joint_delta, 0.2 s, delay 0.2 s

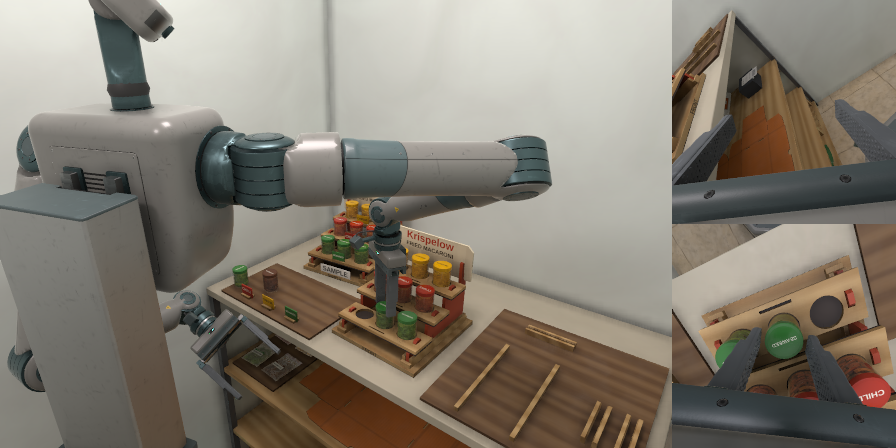R joints 90 65 -123 128 -112 64 -60, 417 -349 997, 0 0 -100, 78 63 0, 58. L joints -24 2 -16 111 -121 83 -123, 209 -79 869, -15 -89 -44, -78 38 -50, 128. Torso joints 919. Base. Camera -537 -611 1629, 85 35 -38, 37 -93 -2

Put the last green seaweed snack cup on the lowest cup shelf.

R541467509522545524550500 L500500500503500502502500 T498 B500500500
